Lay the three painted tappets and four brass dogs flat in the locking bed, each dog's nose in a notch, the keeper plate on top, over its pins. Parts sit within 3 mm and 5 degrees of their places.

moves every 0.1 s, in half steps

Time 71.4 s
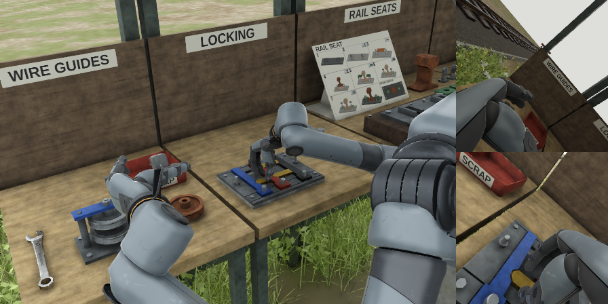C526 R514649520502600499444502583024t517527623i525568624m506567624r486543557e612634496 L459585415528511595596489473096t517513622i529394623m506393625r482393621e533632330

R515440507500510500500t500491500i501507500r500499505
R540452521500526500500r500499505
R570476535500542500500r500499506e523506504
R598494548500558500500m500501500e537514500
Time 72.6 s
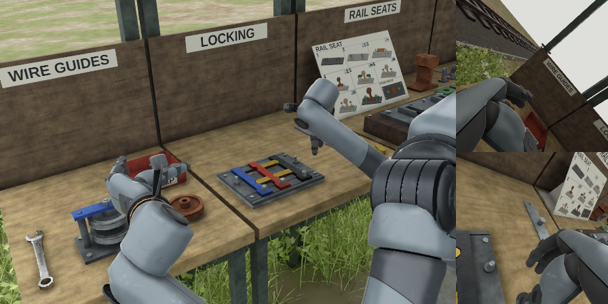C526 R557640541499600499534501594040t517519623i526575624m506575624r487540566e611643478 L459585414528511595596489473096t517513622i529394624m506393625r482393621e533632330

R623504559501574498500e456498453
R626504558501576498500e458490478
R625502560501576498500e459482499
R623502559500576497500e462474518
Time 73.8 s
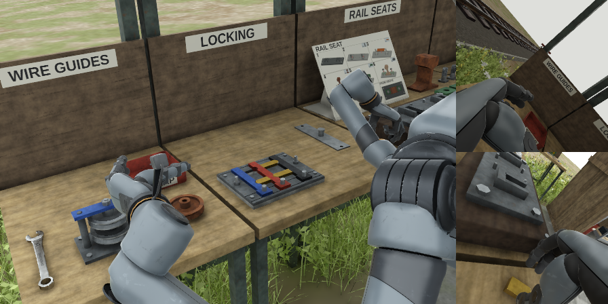C526 R613649568500600500600500502040t517519623i526575624m506575624r487540566e599634486 L459585415528511595596489473096t517513622i529394623m506393625r482393621e533632330

R500514500e508506496
hold
hold
hold
R494500501500498500500
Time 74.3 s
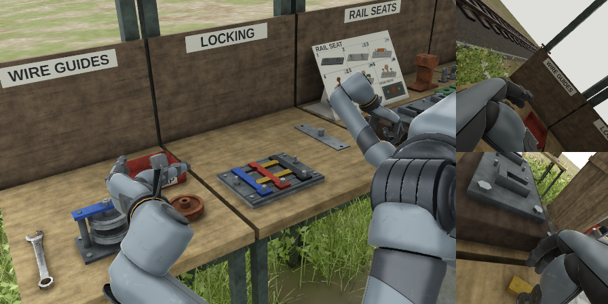C526 R613651568500600500600500502040t517519623i526575624m506575624r487540566e600635485 L459585414528511595596489473096t517513622i529394623m506393625r482393621e533632330

R489502504498496499500t500504500i500499500m500498500
R489512504498496499500t500502500
R496522502t500502500m500499500
R500526500t500508499i500496500m500496499r500500498
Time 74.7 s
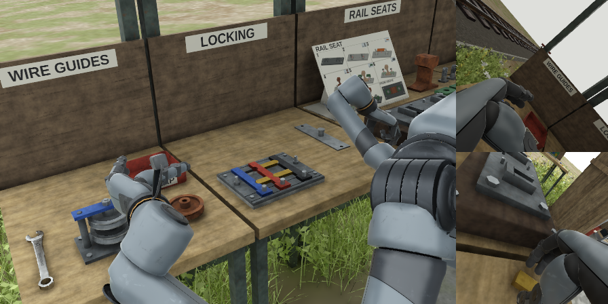C526 R612654569501600499600499504036t517521623i526574624m506573624r487540566e600635485 L459585414528511595596489473096t517513622i529394623m506393625r482393621e533632330

R503522500t500501500i500501500m500499500r500500501e512510495
R500514500t500505499i500498500m500497499r500500499e511508499
R500504500t500497501m500500501r500500501
hold
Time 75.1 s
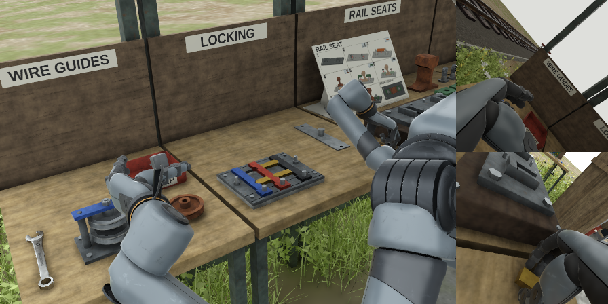C526 R612657569500600499600500504031t517524623i526572624m506571624r487540566e602636484 L459585415528511595596489473096t517513622i529394623m506393625r482393621e533632330

hold
Rt500502500i500499500m500497500
Rt500506500i499493501m500494500
Ri499490501
Rt500505500i500495500m500495500
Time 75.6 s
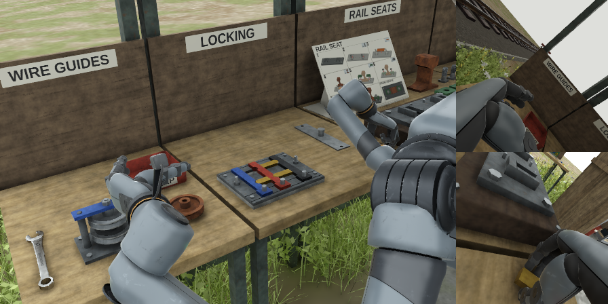C526 R612657569500600499600500504023t517527624i525566625m506567625r487540567e602636484 L459585415528511595596489473096t517513622i529394623m506393625r482393621e533632330

Rt500504500i500497500m500494500
Rt500501499i500496499m500499499
Rt501506498i499493498m500497498r500500499
R500496500t501513496i499491497m500495497r500500497
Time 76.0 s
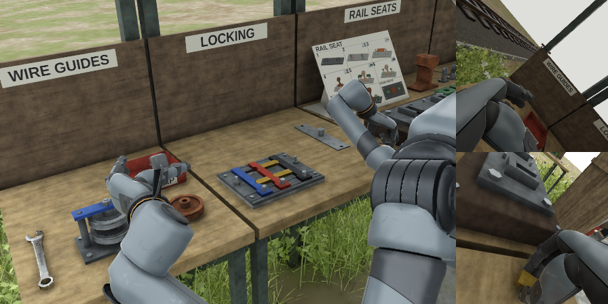C526 R612657569500600499600500504019t517528624i525563625m506564624r487540566e602636484 L459585414528511595596489473096t517513622i529394623m506393625r482393621e533632330

R500486500t502517495i499491497m500494497
R500472500m500494498r500500497
R497446497502498501500r500500497e480484509
R488426495500494500500t502515496r500500497e462474505
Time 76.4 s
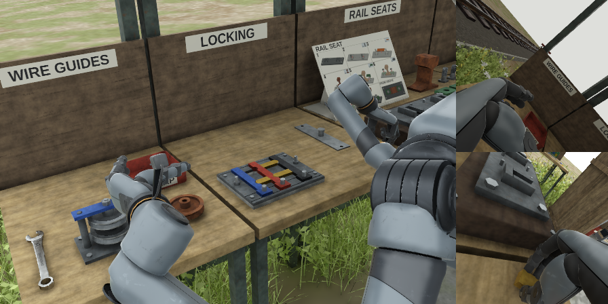C526 R612653569500600500600500504017t516529623i525562625m506563624r487540563e600635485 L459585415528511595596489473096t517513622i529394623m506393625r482393621e533632330

R462438486500480500500r500500497e471486491
R431464476503462500500e491508474
R404484469504446501500r500501497e512526461
R382494464504434501500e528532463
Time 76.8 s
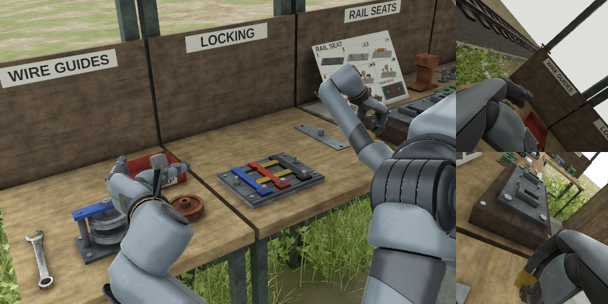C526 R601641566500600501597500525017t516529623i525562625m506563624r487540560e597635481 L459585415528511595596489473096t517513622i529394623m506393625r482393621e533632330

R373498459504430501500e539530475
R370500456505428504500r500501498e543526492
R370500456502428504500e529518496
R371500458502428504500e511508493
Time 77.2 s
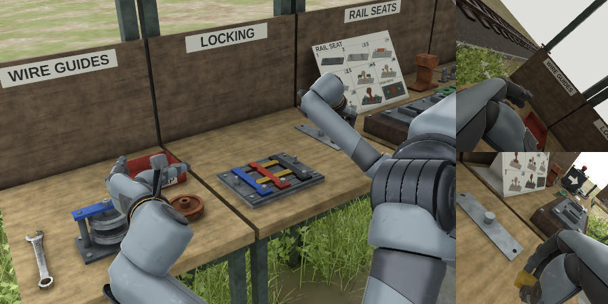C526 R570641556497600504567499574017t516529623i525562625m506563624r487542557e605641477 L459585414528511595596489473096t517513622i529394624m506393625r482393621e533632330

R370498459502426507500e509502502
R370500459502426507500e503500505
R372500460501428506500e497494510
R369498461499428507500e505486535
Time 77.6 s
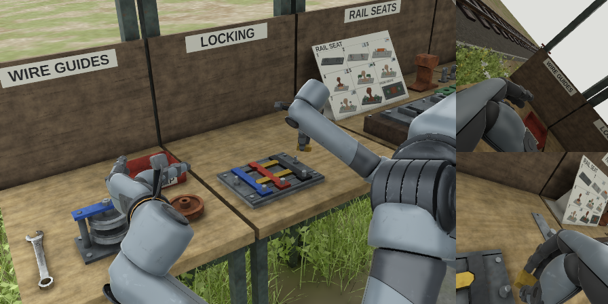C526 R542641547493600502519500598017t516529623i525562625m506563624r487542556e605641478 L459585414528511595596489473096t517513622i529394624m506393625r482393621e533632330

R367496459499426507500e514478564
R372498460499428507500e514466580
R383500465499434507500e500462565
R399502471498442506500e488464545
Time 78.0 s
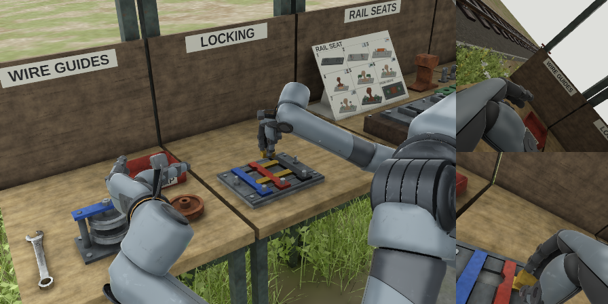C526 R515642538490599497467500594017t516529623i525562625m506563624r487542556e606634492 L459585415528511595596489473096t517513622i529394624m506393625r482393621e533632330

R430510478498460506500e489478525
R461520488499478504500
R486524498
R496520502499498502500
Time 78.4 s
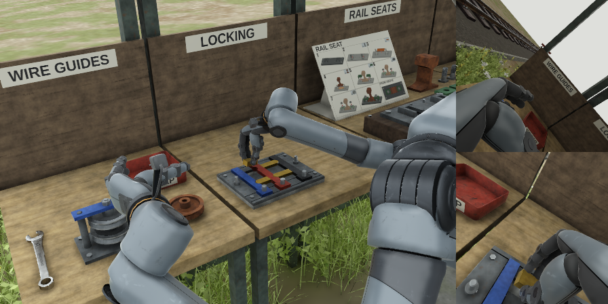C526 R505646535489599494449500586017t516529623i525562625m506563624r487542556e604631495 L459585414528511595596489473096t517513622i529394623m506393625r482393621e533632330

hold
R502502501
hold
hold
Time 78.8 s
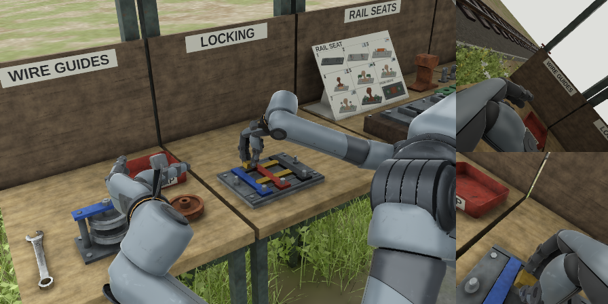C526 R505647535489599493449500586017t516529623i525562625m506563624r487542556e605632495 L459585414528511595596489473096t517513622i529394624m506393625r482393621e533632330

R497502503500504497500
R495506503501510493500
R496508502501508493500
R498510499
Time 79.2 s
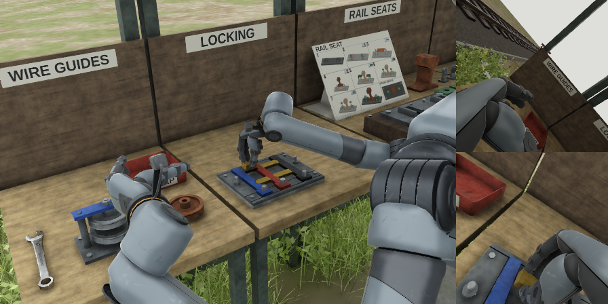C526 R504649535492600494453502588017t516529623i525562625m506563624r487542556e602630495 L459585414528511595596489473096t517513622i529394623m506393625r482393621e533632330

R501510498
R503508500
R503506503
R503504503
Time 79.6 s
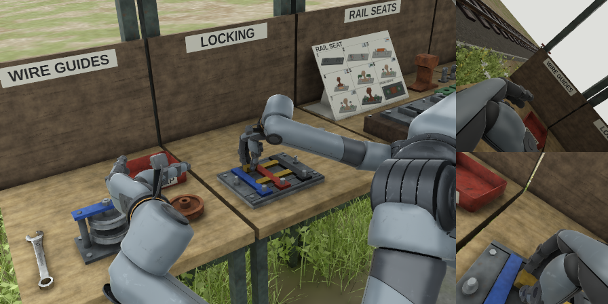C526 R504651536492600494453502588017t516529623i525562625m506563624r487542556e603631494 L459585415528511595596489473096t517513622i529394623m506393625r482393621e533632330

R502504501502500494500
R498504499506500490500
R497508497510500485500
R495510496510500485500
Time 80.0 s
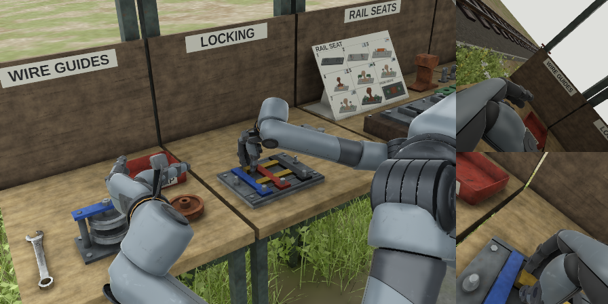C526 R504652535501600499453501588017t517529623i525562625m506563624r487542556e601630494 L459585414528511595596489473096t517513622i529394624m506393625r482393621e533632330

R497508497506500490500
R498506499
hold
R500500500
hold
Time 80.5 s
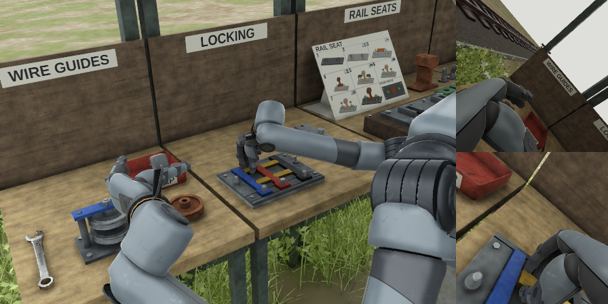C526 R504653535504600501453501588017t517529623i525562625m506563624r487542556e599629494 L459585414528511595596489473096t517513622i529394623m506393625r482393621e533632330

hold
R500496500
R500490500
R498484499
R498482499
